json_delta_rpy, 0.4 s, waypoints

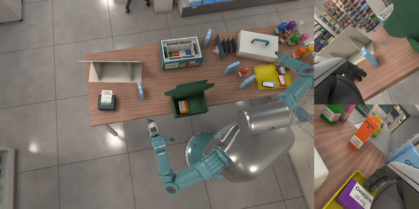R 222 -772 805, 0 0 -100, -50 -87 0, 64, tips 15 7 124, 21 87 125, 4 86 125. L 418 361 981, 8 -3 -100, -96 26 -8, 96, tips 15 12 123, 21 -106 124, 4 -106 125. Base. Camera 221 487 2278, 23 -18 -96, -60 -80 0

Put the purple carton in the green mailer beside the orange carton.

{"right": {"position": {"x": -0.2, "y": -0.5, "z": -1.8}, "rotation": {"roll": -0.1, "pitch": 0.0, "yaw": 0.0}, "grip": 0.56, "thumb": {"thumb_x": 0.0, "thumb_y": 6.0, "thumb_z": 0.0}, "index": {"index_x": 0.0, "index_y": -5.0, "index_z": 0.0}, "middle": {"middle_x": 0.0, "middle_y": -5.1, "middle_z": 0.0}}, "left": {"position": {"x": 0.1, "y": 0.2, "z": -0.3}, "thumb": {"thumb_x": 0.1, "thumb_y": 0.0, "thumb_z": 0.1}, "index": {"index_x": -0.3, "index_y": 0.5, "index_z": 0.2}, "middle": {"middle_x": 0.0, "middle_y": -0.2, "middle_z": 0.0}}, "base": {"forward": 0.0, "left": 0.2, "turn_left": 0.0}}
